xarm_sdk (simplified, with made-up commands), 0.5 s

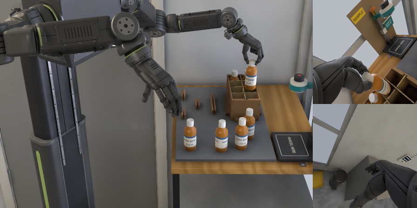R 524 -215 469, 0 0 -100, 100 0 0, 81, tips 13 -10 103, 18 89 104, 3 90 105, -11 90 102, -24 88 86. L 395 600 231, 3 0 -100, -94 -34 -3, 18, tips 13 -24 104, 20 -55 105, 6 -54 105, -9 -36 47, -18 -35 43. Base. Camera 1107 -1042 1044, -51 70 -49, 82 57 -3
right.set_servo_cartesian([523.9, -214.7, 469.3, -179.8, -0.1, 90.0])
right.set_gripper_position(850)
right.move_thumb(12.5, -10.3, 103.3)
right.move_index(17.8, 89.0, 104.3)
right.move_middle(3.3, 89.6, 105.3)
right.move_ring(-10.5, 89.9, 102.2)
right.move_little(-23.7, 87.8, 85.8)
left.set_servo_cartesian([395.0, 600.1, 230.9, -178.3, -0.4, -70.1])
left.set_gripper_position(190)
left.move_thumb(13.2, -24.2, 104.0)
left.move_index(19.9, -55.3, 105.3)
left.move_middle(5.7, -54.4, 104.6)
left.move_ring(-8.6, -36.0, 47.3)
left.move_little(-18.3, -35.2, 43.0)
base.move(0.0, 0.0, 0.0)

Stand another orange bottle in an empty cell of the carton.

right.set_servo_cartesian([523.9, -214.9, 469.3, -179.9, -0.1, 89.9])
left.set_servo_cartesian([394.2, 600.1, 163.1, -177.7, -1.6, -70.0])
left.set_gripper_position(33)
left.move_thumb(15.4, -38.9, 99.7)
left.move_index(18.2, -44.7, 102.3)
left.move_middle(5.7, -49.7, 103.0)
left.move_ring(-8.8, -35.4, 47.0)
left.move_little(-17.8, -34.4, 43.5)
